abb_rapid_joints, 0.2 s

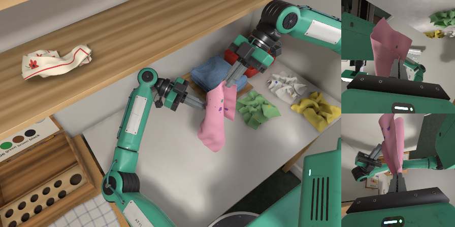R joints 120 47 -78 105 139 -74 -23, 459 -82 426, -2 71 -70, -100 -4 -1, 3. L joints 78 13 -56 73 144 -100 -67, 524 -42 273, -78 -55 -30, 57 -82 0, 2. Torso joints 474. Base. Camera 134 279 938, 52 -26 -81, -53 -84 -7
T_ROB_R: MoveAbsJ [119.8,46.6,-77.5,104.8,138.6,-73.7,-23.3], vmax, fine, tool0;
T_ROB_R: g_MoveTo 2.6;
T_ROB_L: MoveAbsJ [78.1,13.3,-56.2,73.2,143.7,-100.5,-66.9], vmax, fine, tool0;
T_ROB_L: g_MoveTo 1.9;
Set_torso [473.5];
Set_base [0.0,0.0,0.0];

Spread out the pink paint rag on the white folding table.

T_ROB_R: MoveAbsJ [119.3,47.5,-77.6,106.2,136.7,-72.7,-24.5], vmax, fine, tool0;
T_ROB_R: g_MoveTo 0.0;
T_ROB_L: MoveAbsJ [78.8,17.9,-55.6,78.5,140.5,-96.9,-64.8], vmax, fine, tool0;
T_ROB_L: g_MoveTo 0.0;
Set_base [0.1,0.1,0.0];
